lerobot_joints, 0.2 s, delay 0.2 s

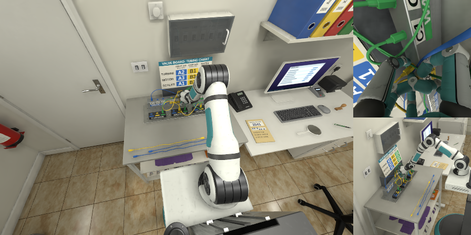R joints 6 54 96 -22 -21 -94, 796 -42 945, 77 6 -64, -27 93 -24, 28, tips 0 -18 148, 26 -8 108, 16 21 108, -13 15 145, 20 7 93. Torso joints 794. Base. Camera 15 172 1732, 58 -12 -81, -20 -98 0
{"j1.pos": 5.9, "j2.pos": 54.0, "j3.pos": 96.0, "j4.pos": -21.8, "j5.pos": -21.3, "j6.pos": -94.0, "grip.pos": 18, "thumb_x.pos": 0.0, "thumb_y.pos": -18.4, "thumb_z.pos": 148.4, "index_x.pos": 25.9, "index_y.pos": -8.4, "index_z.pos": 108.4, "middle_x.pos": 16.1, "middle_y.pos": 21.4, "middle_z.pos": 107.8, "ring_x.pos": -13.4, "ring_y.pos": 15.3, "ring_z.pos": 144.9, "little_x.pos": 20.3, "little_y.pos": 6.8, "little_z.pos": 92.9, "t1.pos": 794.5, "forward.pos": 0.0, "left.pos": 0.0, "turn_left.pos": 0.0}

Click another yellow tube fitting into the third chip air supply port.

{"j1.pos": 5.9, "j2.pos": 53.9, "j3.pos": 96.0, "j4.pos": -21.7, "j5.pos": -21.2, "j6.pos": -94.0, "grip.pos": 18, "thumb_x.pos": 0.0, "thumb_y.pos": -17.3, "thumb_z.pos": 145.6, "index_x.pos": 26.0, "index_y.pos": -8.2, "index_z.pos": 108.5, "middle_x.pos": 16.1, "middle_y.pos": 21.5, "middle_z.pos": 107.7, "ring_x.pos": -12.8, "ring_y.pos": 17.1, "ring_z.pos": 145.8, "little_x.pos": 19.9, "little_y.pos": 6.5, "little_z.pos": 93.7, "t1.pos": 794.5, "forward.pos": 0.1, "left.pos": 0.0, "turn_left.pos": 0.0}
